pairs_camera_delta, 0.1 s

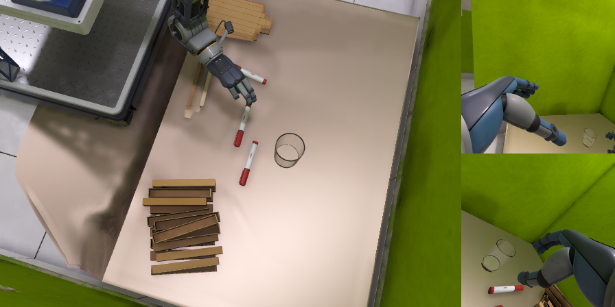R 35 -148 983, 41 59 69, 46 52 -72, 48, tips 13 9 105, 20 70 105, 5 69 105, -9 34 55. L 54 -654 837, 4 99 14, -96 0 28, 81, tips 13 10 103, 18 -89 104, 3 -89 105, -11 -90 102. Camera 1091, -2 -30 -95

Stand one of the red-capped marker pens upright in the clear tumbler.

R: position x=+15 y=-4 z=+24 rotation rx=-1.4 ry=-8.5 rz=-3.6 grip=+1 thumb thumb_x=+0 thumb_y=+0 thumb_z=+0 index index_x=+0 index_y=+0 index_z=+0 middle middle_x=+0 middle_y=+0 middle_z=+0 ring ring_x=+0 ring_y=+0 ring_z=+0 | L: position x=+0 y=+0 z=+0
